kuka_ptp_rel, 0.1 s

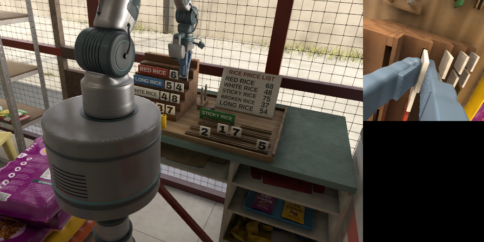R joints 2 34 107 0 40 -93, 559 -15 190, -1 0 -100, -100 -1 1, 5. Torso joints 261. Base. Camera -620 -513 594, 82 35 -45, 41 -91 5

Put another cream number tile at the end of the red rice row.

PTP_REL {A1 0.03, A2 0.21, A3 0.07, A4 0.00, A5 -0.27, A6 -0.04}
GRIP(0.0)
